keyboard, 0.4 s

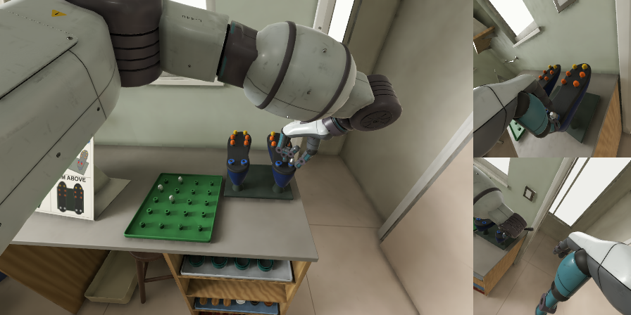R 449 44 202, 0 100 0, 5 0 100, 119, tips 21 -14 152, 30 130 154, 6 130 155. L 171 338 453, -6 100 5, 79 8 -61, 9, tips 22 -37 154, 24 -78 155, 9 -54 93. Base. Head 3 36. Camera 514, 0 59 81, 100 0 0

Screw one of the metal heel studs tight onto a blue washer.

L> d1 x8 thumb 1 -7 -2 index 1 8 -2 middle 0 0 -1
